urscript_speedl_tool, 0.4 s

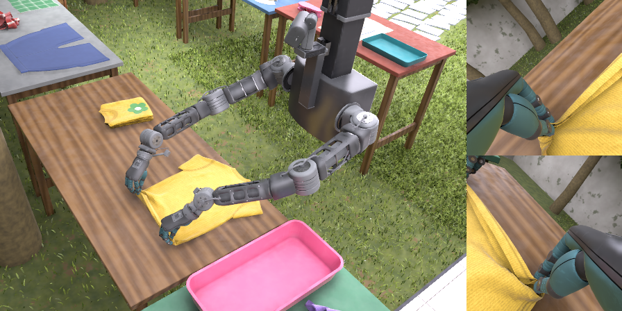R -312 1302 1330, -7 99 -13, -46 -15 -87, 0, tips 15 37 125, 21 51 126, 4 51 127, -12 47 121. L -156 1304 1096, -13 99 -5, 94 13 32, 0, tips 16 -40 125, 21 -51 126, 9 -53 126, -12 -47 122. Base. Camera 1335, 4 63 77, 100 -6 0

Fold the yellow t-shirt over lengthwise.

speedl(in_tool([-0.008, 0.020, 0.010, -0.03, 0.00, 0.00]), a=5) # right
rq_move(255) # right
set_thumb([0.000, 0.000, 0.000]) # right
set_index([0.000, 0.000, 0.000]) # right
set_middle([0.000, 0.000, 0.000]) # right
set_ring([0.000, 0.000, 0.000]) # right
speedl(in_tool([-0.006, -0.024, 0.011, 0.02, 0.01, 0.00]), a=5) # left
rq_move(255) # left
set_thumb([0.000, 0.000, 0.000]) # left
set_index([0.000, 0.000, 0.000]) # left
set_middle([0.000, 0.000, 0.000]) # left
set_ring([0.000, 0.000, 0.000]) # left
set_base([0.000, 0.000, 0.000])
